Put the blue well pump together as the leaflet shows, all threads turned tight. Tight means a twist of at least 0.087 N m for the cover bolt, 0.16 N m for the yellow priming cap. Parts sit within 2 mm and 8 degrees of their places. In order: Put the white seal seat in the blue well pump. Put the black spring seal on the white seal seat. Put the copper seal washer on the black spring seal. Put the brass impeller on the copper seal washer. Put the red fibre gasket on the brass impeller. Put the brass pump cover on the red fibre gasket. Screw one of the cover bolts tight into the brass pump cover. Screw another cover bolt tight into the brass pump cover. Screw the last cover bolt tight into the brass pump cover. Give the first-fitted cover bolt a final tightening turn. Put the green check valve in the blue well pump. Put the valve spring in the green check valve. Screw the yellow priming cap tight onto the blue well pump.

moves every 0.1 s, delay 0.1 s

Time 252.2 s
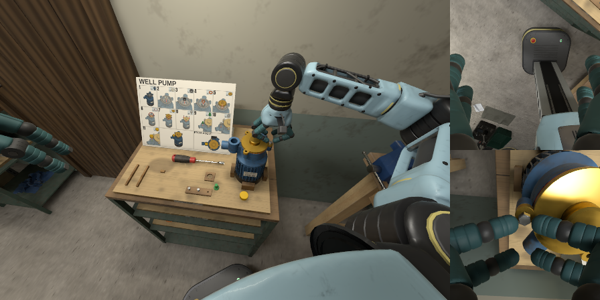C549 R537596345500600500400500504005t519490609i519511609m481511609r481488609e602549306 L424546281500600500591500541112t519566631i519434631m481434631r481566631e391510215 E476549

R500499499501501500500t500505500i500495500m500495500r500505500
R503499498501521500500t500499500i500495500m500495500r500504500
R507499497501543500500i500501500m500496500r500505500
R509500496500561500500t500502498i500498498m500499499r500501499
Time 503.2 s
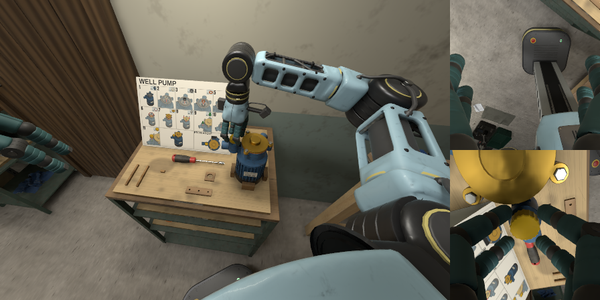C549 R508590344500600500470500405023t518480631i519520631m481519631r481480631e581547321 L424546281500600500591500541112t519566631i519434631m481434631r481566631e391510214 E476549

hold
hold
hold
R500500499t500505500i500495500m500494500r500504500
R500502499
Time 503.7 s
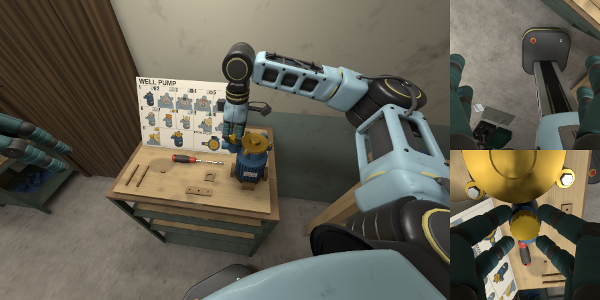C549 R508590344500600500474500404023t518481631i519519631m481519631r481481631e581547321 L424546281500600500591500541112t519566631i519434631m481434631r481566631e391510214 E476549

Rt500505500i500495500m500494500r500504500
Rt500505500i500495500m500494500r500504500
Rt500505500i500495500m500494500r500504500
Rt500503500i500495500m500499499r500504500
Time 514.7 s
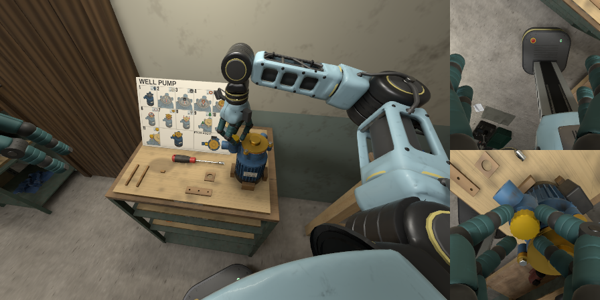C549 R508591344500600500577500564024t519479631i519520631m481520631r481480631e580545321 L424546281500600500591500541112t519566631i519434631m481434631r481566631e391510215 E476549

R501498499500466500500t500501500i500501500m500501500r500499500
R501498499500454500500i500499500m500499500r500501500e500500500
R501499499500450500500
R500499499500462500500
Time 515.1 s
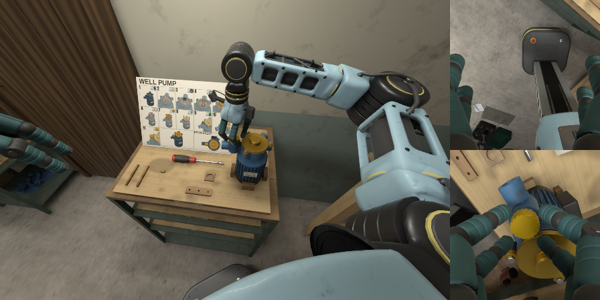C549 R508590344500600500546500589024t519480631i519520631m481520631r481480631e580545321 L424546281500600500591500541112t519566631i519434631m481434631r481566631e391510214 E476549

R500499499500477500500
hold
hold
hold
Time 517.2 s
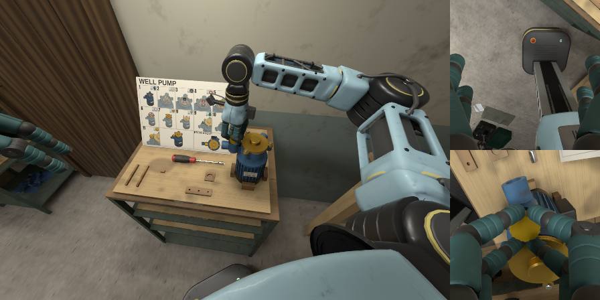C549 R508591344500600500549500587001t520492629i519510630m481509630r481491630e581546321 L424546281500600500591500541112t519566631i519434631m481434631r481566631e391510214 E476549

R500499498500524500500
R500499499500524500500
R500499499500524500500
R500499499500523500500
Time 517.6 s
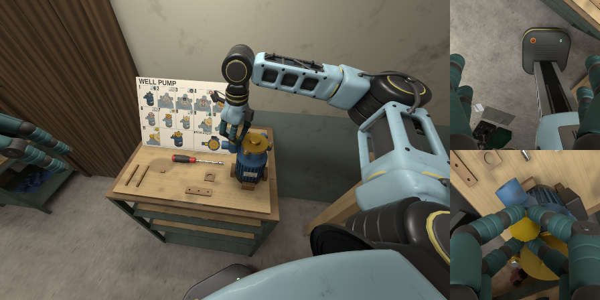C549 R508591344500600500570500572001t520493629i519510630m481509630r481491630e581545321 L424546281500600500591500541112t519566631i519434631m481434631r481566631e391510214 E476549

R500499499500523500500
R500499499500524500500
R500499498501524500500
R500499498501523500500
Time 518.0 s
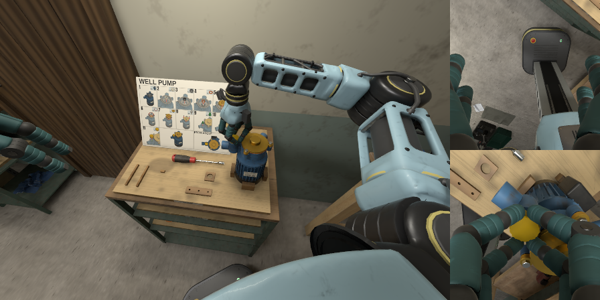C549 R508591344500600500586500552001t520493629i519510630m481509630r481491630e581545321 L424546281500600500591500541112t519566631i519434631m481434631r481566631e391510214 E476549

R500499499500516500500
R500499499500509500500
R500499499500504500500
hold
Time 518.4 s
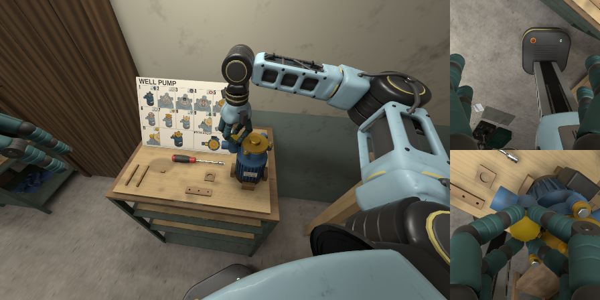C549 R508591344500600500592500539001t520493629i519510630m481509630r481491630e581545321 L424546281500600500591500541112t519566631i519434631m481434631r481566631e391510214 E476549

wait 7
R500500499500499500500t499509496i500482491m500483492r500517491
R500500499500498500500t499501499i500493496m500494497r500506496
Rt499491501i500505500m500506500r500494500
Rt499489502i500509501m500511501r500490501
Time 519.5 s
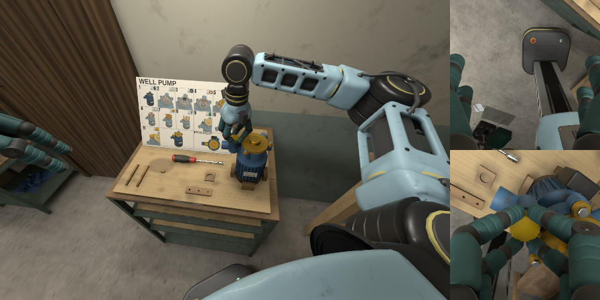C549 R508591344500600500592500540003t520491630i519510630m481509630r481490630e581545321 L424546281500600500591500541112t519566631i519434631m481434631r481566631e391510215 E476549

R500499498t499488502i500510501m500511501r500490501
R500498499500496500500i500509501m500510501r500492501
R501497499500475500500t500498500i500504500m500508501r500497500
R501498499500452500500t500501500i500501500m500507501e500499500
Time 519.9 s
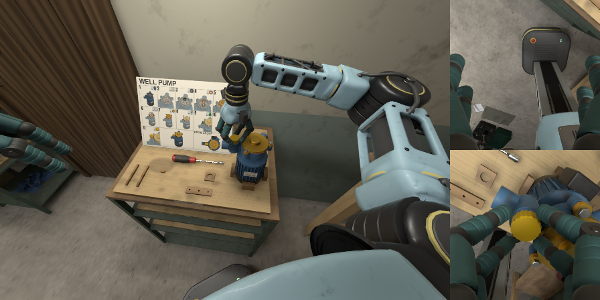C549 R508591344500600500591500542025t519479631i519520631m481519630r481480631e581545321 L424546281500600500591500541112t519566631i519434631m481434631r481566631e391510215 E476549

R501498499500433500500i500499500m500500501r500501500
R501499499500428500500m500498500
R500499499500444500500i500499500m500497500
hold
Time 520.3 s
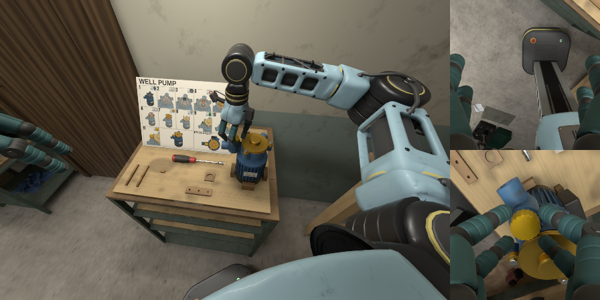C549 R508591344500600500546500589024t519480631i519520631m481521631r481480631e581546321 L424546281500600500591500541112t519566631i519434631m481434631r481566631e391510214 E476549

hold
R501499499500495500500
hold
hold
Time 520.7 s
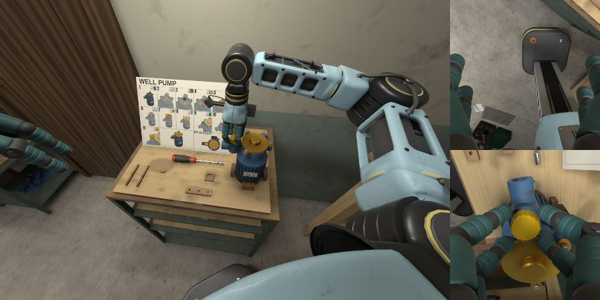C549 R508591344500600500527500596023t519480631i519520631m481520631r481480631e581546321 L424546281500600500591500541112t519566631i519434631m481434631r481566631e391510214 E476549

hold
R500501499t500506500i500495500m500495500r500505500
R500502499
Rt500506500i500495500m500495500r500505500
Rt500506500i500495500m500495500r500505500
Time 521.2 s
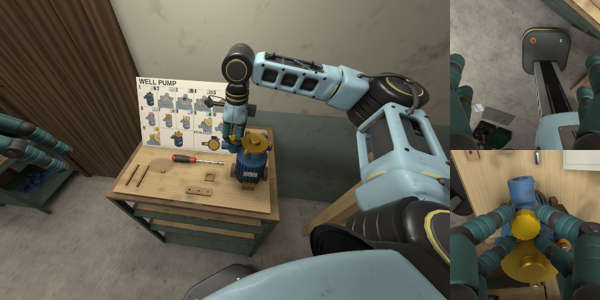C549 R508591344500600500527500596014t519485631i519516631m481516631r481484631e581546321 L424546281500600500591500541112t519566631i519434631m481434631r481566631e391510214 E476549

Rt500506500i500495500m500495500r500505500
Rt500501500i500495500m500495500r500505500
Ri500494500m500500499r500506500
Rt500499499i500494499m500500499r500506499
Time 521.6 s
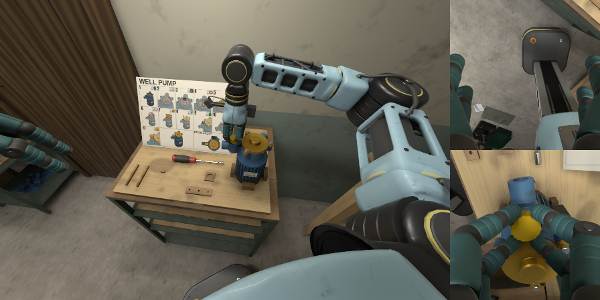C549 R508591344500600500527500596008t519488632i519513632m481513632r481488632e581546321 L424546281500600500591500541112t519566631i519434631m481434631r481566631e391510215 E476549

Ri500493499r500507499
R500500499500501500500t500502500i500494499r500505499
R500500499500507500500t500510496i500486493m500487495r500514493
R500500499500514500500t500517492i500475485m500476488r500525485
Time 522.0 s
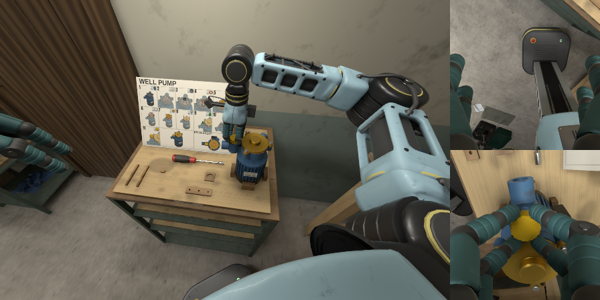C549 R508591344500600500528500596007t519488631i519511633m481514631r481490633e580546321 L424546281500600500591500541112t519566631i519434631m481434631r481566631e391510215 E476549

R500500499500520500500t500520488i500467478m500470482r500533478
R500499499500522500500t499518490i500469480m500472483r500531480e499496500
R500499499500523500500
R500498498500523501500
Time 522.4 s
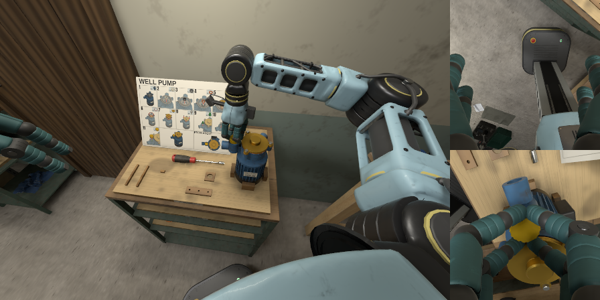C549 R508592344501600500546500589000t520495628i519508630m481510629r481492631e580545321 L424546281500600500591500541112t519566631i519434631m481434631r481566631e391510214 E476549

R500498498501520501500
R500499498501515501500t499512494i500474484m500476487r500528483
R500499498501511500500t499514492i500471481m500473484r500530480
R500499498500509500500
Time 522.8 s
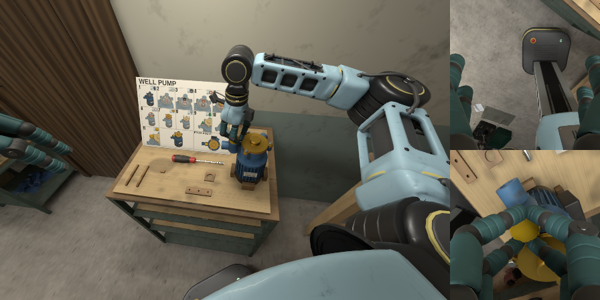C549 R508592344500600500563500578000t520495628i519508630m481509629r481492631e581545321 L424546281500600500591500541112t519566631i519434631m481434631r481566631e391510214 E476549

R500499498500508500500
R500498498500509501500
R500498498500513501500
R500498498501517501500
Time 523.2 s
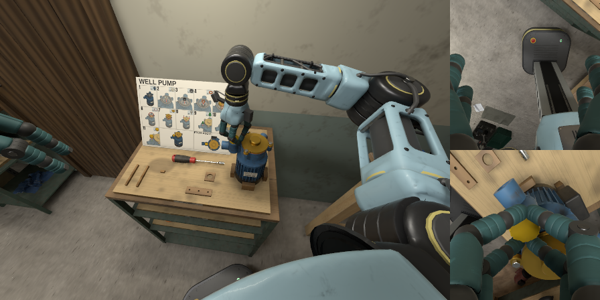C549 R508592344501600500570500571000t520496628i519508630m481509629r481492631e580545321 L424546281500600500591500541112t519566631i519434631m481434631r481566631e391510214 E476549

R500499498501521501500
R500498498501523500500
R500498498500524500500
R500498498500523500500
